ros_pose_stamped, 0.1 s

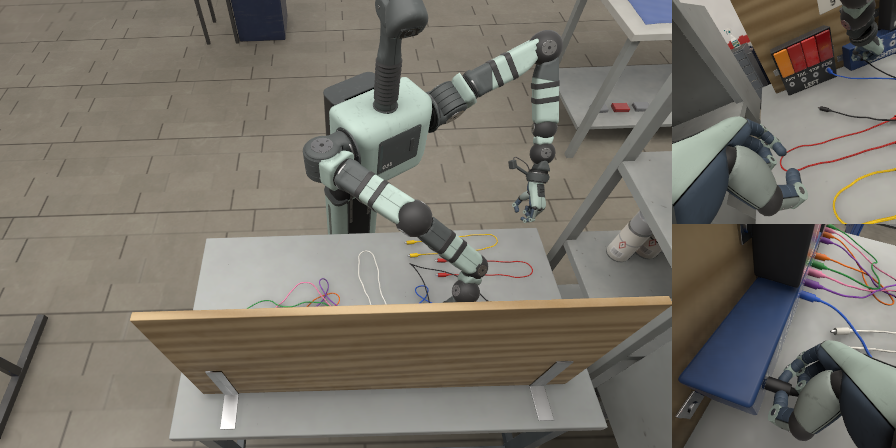R 574 -153 39, 59 -12 -80, -60 -73 -34, 2, tips 10 29 90, 15 49 92, 5 38 53, -8 36 46. L 396 287 151, -10 -42 -90, -97 25 -1, 10, tips 14 -23 91, 14 -56 92, 5 -36 63, -8 -34 56. Base. Camera 808 -597 1247, -51 29 -81, 53 85 -3
right_pose: {position: {x: 0.5737, y: -0.1527, z: 0.0391}, orientation: {x: -0.876, y: 0.364, z: -0.311, w: 0.063}}
right_gripper: {position: 0.0019}
right_thumb: {thumb_x: 0.0099, thumb_y: 0.0288, thumb_z: 0.0898}
right_index: {index_x: 0.0151, index_y: 0.0487, index_z: 0.0924}
right_middle: {middle_x: 0.0054, middle_y: 0.0380, middle_z: 0.0528}
right_ring: {ring_x: -0.0085, ring_y: 0.0362, ring_z: 0.0465}
left_pose: {position: {x: 0.3963, y: 0.2866, z: 0.1508}, orientation: {x: 0.596, y: -0.772, z: 0.141, w: 0.171}}
left_gripper: {position: 0.0102}
left_thumb: {thumb_x: 0.0144, thumb_y: -0.0232, thumb_z: 0.0908}
left_index: {index_x: 0.0143, index_y: -0.0557, index_z: 0.0918}
left_middle: {middle_x: 0.0052, middle_y: -0.0363, middle_z: 0.0626}
left_ring: {ring_x: -0.0084, ring_y: -0.0337, ring_z: 0.0558}
base: {forward: 0.0000, left: 0.0000, turn_left: 0.000}

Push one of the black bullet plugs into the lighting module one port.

right_pose: {position: {x: 0.5781, y: -0.1549, z: 0.0405}, orientation: {x: -0.874, y: 0.363, z: -0.316, w: 0.063}}
right_gripper: {position: 0.0000}
right_thumb: {thumb_x: 0.0134, thumb_y: 0.0383, thumb_z: 0.0848}
right_index: {index_x: 0.0171, index_y: 0.0377, index_z: 0.0859}
right_middle: {middle_x: 0.0055, middle_y: 0.0380, middle_z: 0.0527}
right_ring: {ring_x: -0.0084, ring_y: 0.0362, ring_z: 0.0464}
left_pose: {position: {x: 0.3976, y: 0.2861, z: 0.1504}, orientation: {x: 0.596, y: -0.772, z: 0.141, w: 0.171}}
left_gripper: {position: 0.0104}
left_thumb: {thumb_x: 0.0145, thumb_y: -0.0225, thumb_z: 0.0912}
left_index: {index_x: 0.0140, index_y: -0.0556, index_z: 0.0916}
left_middle: {middle_x: 0.0052, middle_y: -0.0364, middle_z: 0.0628}
left_ring: {ring_x: -0.0084, ring_y: -0.0338, ring_z: 0.0562}
base: {forward: 0.0002, left: -0.0001, turn_left: 0.000}
